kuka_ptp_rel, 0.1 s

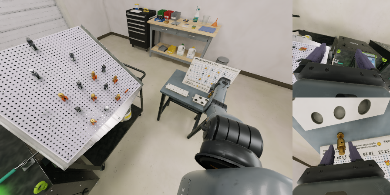R joints -7 48 102 38 1 -66 -6, -50 -943 873, -3 -34 -94, 100 -7 0, 45. L joints -11 146 40 115 -75 55 149, 383 261 1338, 0 0 -100, 0 100 0, 94. Torso joints 484. Base. Head -60 52. Camera 198 -64 1610, 31 -53 -79, -86 -51 0

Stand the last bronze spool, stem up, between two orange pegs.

R: PTP_REL {A1 0.18, A2 -0.69, A3 0.34, A4 0.97, A5 -0.21, A6 0.08, A7 -0.15}
R: GRIP(5.2)
L: PTP_REL {A1 0.03, A2 0.00, A3 -0.04, A4 -0.01, A5 -0.04, A6 0.01, A7 -0.07}
